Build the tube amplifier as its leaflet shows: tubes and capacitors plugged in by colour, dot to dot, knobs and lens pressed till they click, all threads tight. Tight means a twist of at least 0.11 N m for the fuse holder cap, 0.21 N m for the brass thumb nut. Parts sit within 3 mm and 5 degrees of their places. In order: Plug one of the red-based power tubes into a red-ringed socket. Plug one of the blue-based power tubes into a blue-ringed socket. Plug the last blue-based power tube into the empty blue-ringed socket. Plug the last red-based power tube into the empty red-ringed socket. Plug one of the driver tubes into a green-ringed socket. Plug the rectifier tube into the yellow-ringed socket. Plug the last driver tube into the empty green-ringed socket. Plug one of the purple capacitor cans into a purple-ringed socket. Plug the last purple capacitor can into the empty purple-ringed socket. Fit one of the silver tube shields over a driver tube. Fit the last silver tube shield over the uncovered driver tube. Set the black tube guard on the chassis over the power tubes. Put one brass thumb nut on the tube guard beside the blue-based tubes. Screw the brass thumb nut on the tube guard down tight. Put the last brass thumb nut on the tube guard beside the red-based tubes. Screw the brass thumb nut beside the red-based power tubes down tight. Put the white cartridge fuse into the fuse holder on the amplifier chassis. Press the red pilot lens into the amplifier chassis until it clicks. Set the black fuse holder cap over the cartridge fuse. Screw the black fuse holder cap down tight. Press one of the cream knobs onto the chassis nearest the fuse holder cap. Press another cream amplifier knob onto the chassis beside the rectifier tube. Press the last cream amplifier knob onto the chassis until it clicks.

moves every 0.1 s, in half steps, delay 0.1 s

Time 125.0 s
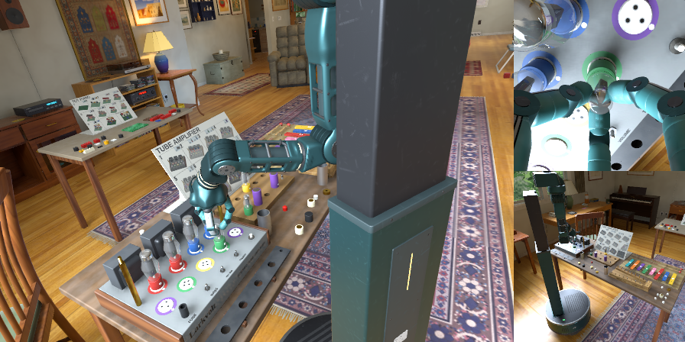C527 R456624416497600507585506448013t500485652i515509652m489506651e535575422

R502528501
R499500502
R499500502
hold
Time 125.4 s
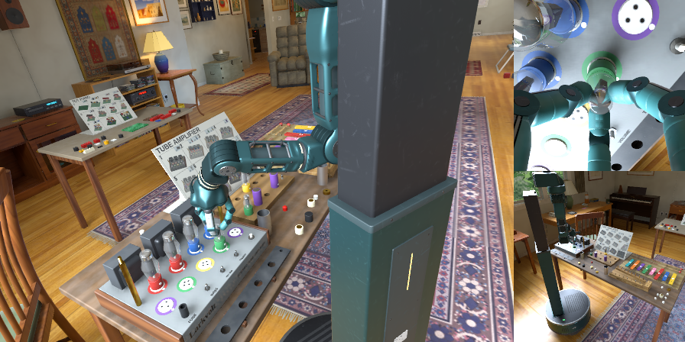C527 R456624416497600507585506448013t500484652i515509652m489506651e535575422

hold
hold
hold
R502502501501500498500t500512494i484491491m514492491
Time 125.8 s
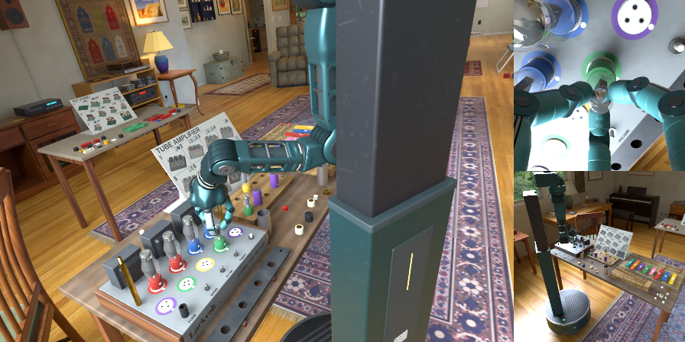C527 R456624416498600507585506448013t500485652i515509652m489506651e535575422

R502500501t500499500i499500500m501500500
R502498501i501500500m499500500
R502496501498500499500t500499500i501501500m499501500
R501482503491500499500t500499499i501501499m499501499
